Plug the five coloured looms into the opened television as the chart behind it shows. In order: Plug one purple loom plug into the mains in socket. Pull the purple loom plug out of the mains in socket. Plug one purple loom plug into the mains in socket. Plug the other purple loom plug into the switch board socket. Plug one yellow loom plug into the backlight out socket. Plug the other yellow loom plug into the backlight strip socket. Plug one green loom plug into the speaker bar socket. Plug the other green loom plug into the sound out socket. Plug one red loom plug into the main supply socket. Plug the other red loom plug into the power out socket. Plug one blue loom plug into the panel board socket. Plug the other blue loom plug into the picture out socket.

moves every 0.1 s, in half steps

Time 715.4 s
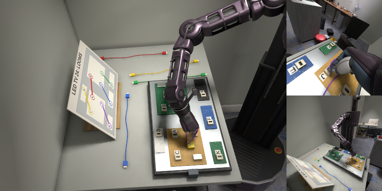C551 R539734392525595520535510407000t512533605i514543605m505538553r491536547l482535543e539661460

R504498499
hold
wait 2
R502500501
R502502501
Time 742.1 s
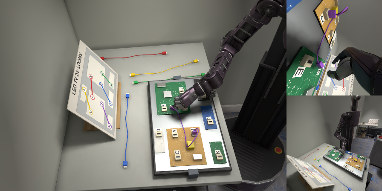C551 R522734426430562536454499411014t513521604i513557605m506536563r492534556l482533550e595702489

R501516498
R502530499499500502500
R502538499
R502540499498500501500
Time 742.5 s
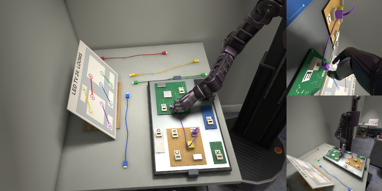C551 R522740426429561535454498411014t513521604i513557605m506536563r492534556l482533550e597703488

R501536498
R500526500
R500514500
hold
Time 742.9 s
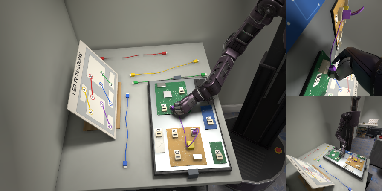C551 R522745426429561535454497411014t513521604i513557605m506536563r492534556l482533550e599704486

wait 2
Rt500505500i500496500
hold
Rt500505500i500496500
Rt499504500i500495500
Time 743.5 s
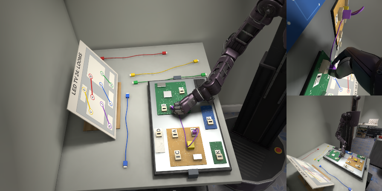C551 R521745426429561535454497411007t513526604i513554605m506536563r492534556l482533550e599704486

Rt499504500i500495500
Rt500504500i501495500
Rt500504500i500495500
Rt501503499i501496499
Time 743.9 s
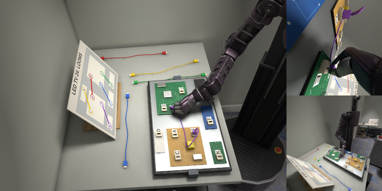C551 R522745426429561535454497411002t512528605i513550606m505536563r492534556l482533550e599704486

Rt501510496i502490496m500500498r500500498l500500498
Rt502516494i503484493m500500497
Rt502518493i503484493r500500497l501500498
Ri503484493m500500497l501500498
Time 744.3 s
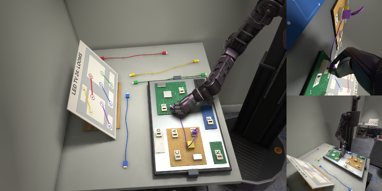C551 R521745426429561535454497411000t512530604i515549605m506536560r492534553l482533548e599704486

Rm500500497r500500498
Ri501483493r500500498l500500498
R502502499t505516494m500500497r500500498l500500498
hold
